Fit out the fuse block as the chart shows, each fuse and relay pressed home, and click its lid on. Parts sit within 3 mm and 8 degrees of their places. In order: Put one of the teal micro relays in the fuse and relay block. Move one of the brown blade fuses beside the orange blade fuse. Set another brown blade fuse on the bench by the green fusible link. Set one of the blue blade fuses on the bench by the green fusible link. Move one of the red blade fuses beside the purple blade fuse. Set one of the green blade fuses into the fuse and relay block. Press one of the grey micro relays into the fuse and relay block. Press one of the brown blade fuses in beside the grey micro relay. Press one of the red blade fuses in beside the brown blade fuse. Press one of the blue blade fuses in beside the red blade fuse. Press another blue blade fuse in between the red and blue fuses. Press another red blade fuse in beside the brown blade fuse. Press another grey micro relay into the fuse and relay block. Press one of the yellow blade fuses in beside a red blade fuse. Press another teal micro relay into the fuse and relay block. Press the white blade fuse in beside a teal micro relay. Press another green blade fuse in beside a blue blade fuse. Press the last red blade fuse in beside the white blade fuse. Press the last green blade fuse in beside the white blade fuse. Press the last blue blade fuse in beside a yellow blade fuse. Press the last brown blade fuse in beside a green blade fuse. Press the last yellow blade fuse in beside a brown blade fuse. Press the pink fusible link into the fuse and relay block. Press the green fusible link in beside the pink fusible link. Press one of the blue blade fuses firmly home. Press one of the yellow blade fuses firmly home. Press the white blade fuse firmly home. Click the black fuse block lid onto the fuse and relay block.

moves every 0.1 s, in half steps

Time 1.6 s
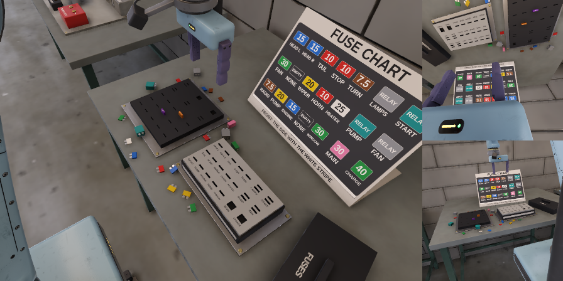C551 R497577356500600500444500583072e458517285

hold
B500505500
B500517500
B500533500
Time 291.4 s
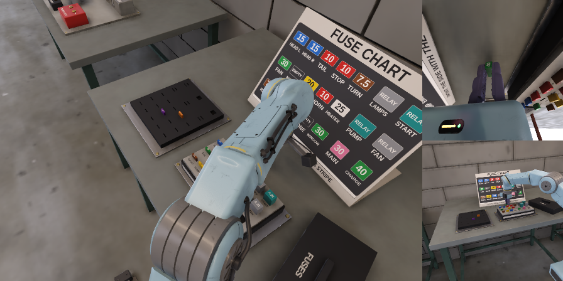C551 R542646348500600500443500418011e499592278

R500510500
R498502500
hold
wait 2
R500504500
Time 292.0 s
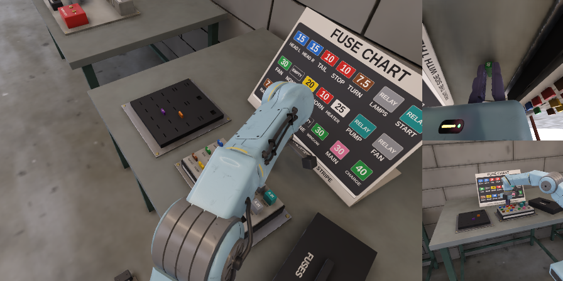C551 R542647348500600500443500418011e499592278

R500508500
R500508500
R500508500
R500506500
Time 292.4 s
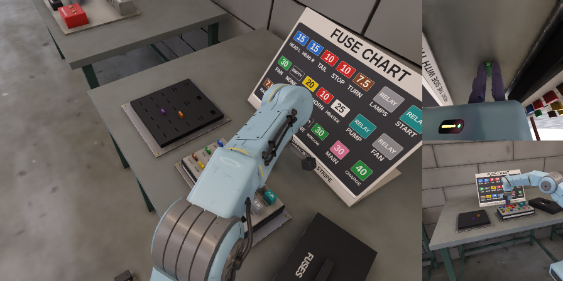C551 R542649348500600500443500418011e499592278

R500504500
R500500500
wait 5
R500500500500500500510
R500500498500500500507
hold
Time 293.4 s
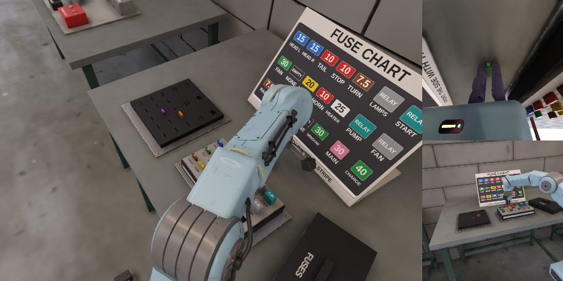C551 R542649347500600500443500418011e499592278

hold
hold
hold
hold
hold
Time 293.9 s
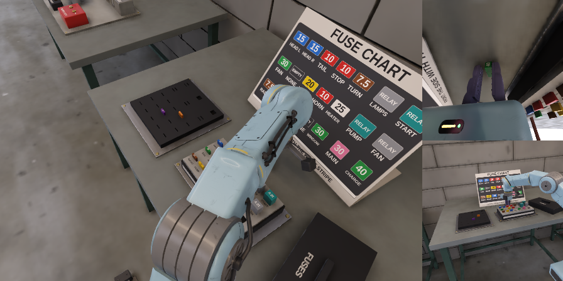C551 R542649347500600500443500418018e499591278

R498496500
R498488500
R500468500
R502452500502500502500
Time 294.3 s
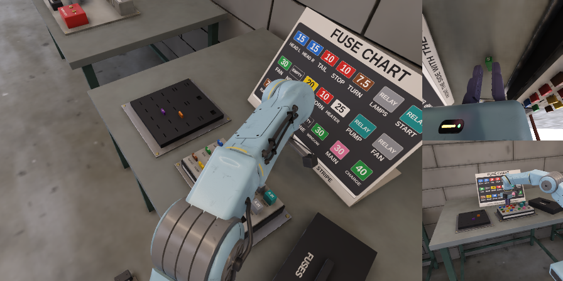C551 R542644348500600500443500418018e499591278

R500460498510500515500
R500480498518500528500
R502494500527500543500
R498498500535500552500
